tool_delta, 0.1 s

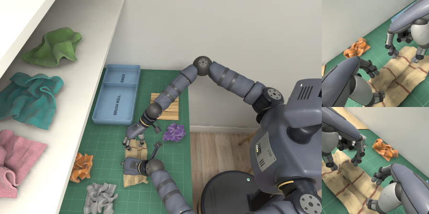R -128 1011 565, -3 98 -21, -94 -10 -33, 40, tips 15 19 124, 24 74 125, 6 75 125, -10 41 66, -21 40 60. L -124 1012 458, -4 97 23, 95 11 -28, 40, tips 15 -19 124, 24 -74 125, 6 -75 125, -10 -40 66, -22 -39 60. Base. Camera 1840, 0 78 63, 100 0 0

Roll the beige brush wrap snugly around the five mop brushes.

R497508501500500500499t500500500i500499500m500500500l499500499 L495493501500500500499t500500500i500499500r500500500l500500500 B500500500
